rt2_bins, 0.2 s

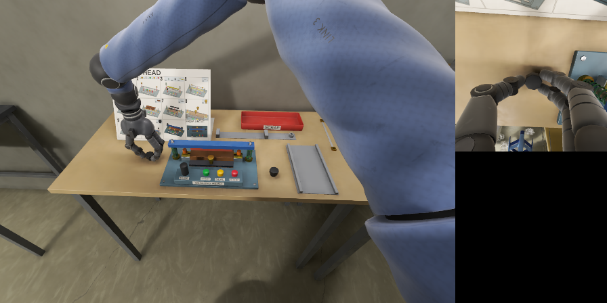R 718 270 28, 0 0 -100, -12 -99 0, 25, tips 0 -23 176, 15 26 178, -15 24 178. Base. Head -4 43. Camera 139 -6 575, 72 -5 -69, -7 -100 0

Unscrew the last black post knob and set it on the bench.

0 128 129 127 128 128 128 205 128 126 128 128 130 128 128 130 128 128 128 128 128 128
